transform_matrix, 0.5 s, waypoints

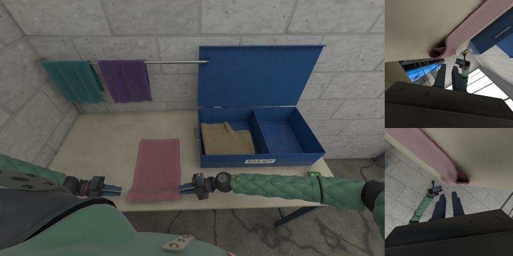R 384 177 78, -35 86 -36, -46 -50 -74, 16. L 273 457 77, 35 -86 -37, 67 -5 74, 16. Base. Head 20 49. Camera 133 33 859, 61 22 -76, 34 -94 0
right matrix: 0.816 -0.461 -0.348 0.384 0.089 -0.496 0.864 0.177 -0.571 -0.736 -0.364 0.078; gripper: 0.016
left matrix: 0.653 0.674 0.347 0.273 0.505 -0.045 -0.862 0.457 -0.565 0.738 -0.369 0.077; gripper: 0.016
base: 0.000 0.000 0.000
head: 0.351 0.851

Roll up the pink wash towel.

right matrix: 0.087 -0.936 -0.342 0.378 -0.369 -0.349 0.861 0.184 -0.926 0.051 -0.375 0.080
left matrix: -0.193 0.919 0.343 0.274 0.326 0.390 -0.861 0.447 -0.926 -0.054 -0.375 0.080
